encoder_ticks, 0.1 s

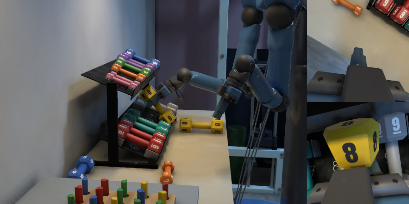R joints -21 6 102 -25 -66 32, 616 -108 152, 75 -13 -65, -18 -98 0, 37. L joints 42 -9 140 15 -106 -24, 369 400 210, 47 10 -88, 20 -98 0, 0. Torso joints 645. Base. Camera 664 1928 587, -3 -98 -21, -100 3 0
1813,2121,3210,1761,1301,2415,37,2529,1948,3643,2217,847,1779,0,645,0,0,2048

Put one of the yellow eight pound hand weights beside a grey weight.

1835,2171,3165,1820,1239,2376,27,2533,1945,3643,2220,849,1776,0,646,0,0,2048
